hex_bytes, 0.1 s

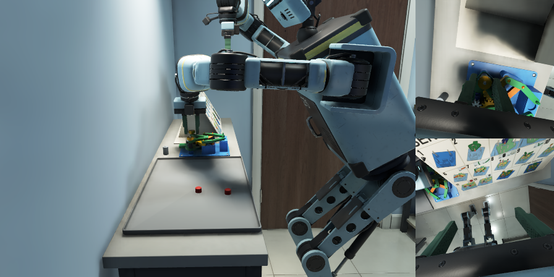R 78 36 1352, 0 100 0, 5 0 100, 110. L -67 295 1182, 1 99 17, 100 0 -5, 31. Base. Camera 1181, -1 27 96, 100 3 0

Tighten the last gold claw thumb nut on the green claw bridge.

8008008008008008000008017FC8008658015ABB86800800800
